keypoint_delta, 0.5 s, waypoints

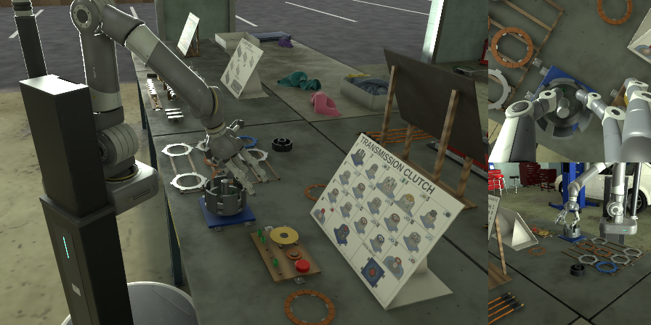R -29 629 1156, 28 94 21, 70 -5 -71, 23, tips 0 -24 176, 30 105 172, 0 22 178, -30 103 173. Base. Camera 1601, 0 45 89, 100 0 0

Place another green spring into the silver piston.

R551497451537498470493501456t500501500i500519486m500499500r500521485 B500500500
